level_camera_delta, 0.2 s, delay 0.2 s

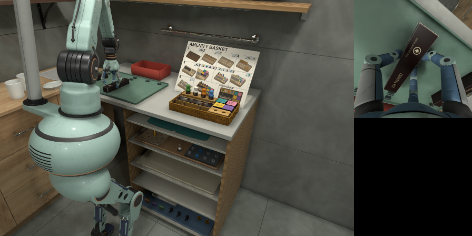R -366 529 1306, -3 100 -8, -87 1 50, 39, tips 0 -33 146, 20 14 145, -20 14 144. Base. Camera 1390, 1 50 87, 100 -2 0

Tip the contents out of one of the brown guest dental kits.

R495482482495499502485t500514495i500491498m498493500
